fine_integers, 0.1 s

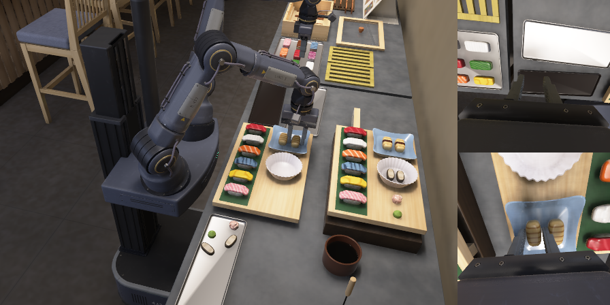R 452 56 912, 0 0 -100, -100 0 0, 33. L 412 460 1031, 0 0 -100, -1 -100 0, 37. Base. Camera 477 -1025 1753, -17 74 -65, 97 25 2
45156,5565,91183,-22223,22196,-59,3273,41249,46023,103096,-31414,84,-19,3663,0,0,0

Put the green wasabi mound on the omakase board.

45082,5479,91843,-22278,22154,-59,3273,41250,46030,103093,-31399,83,-17,3663,2,3,0
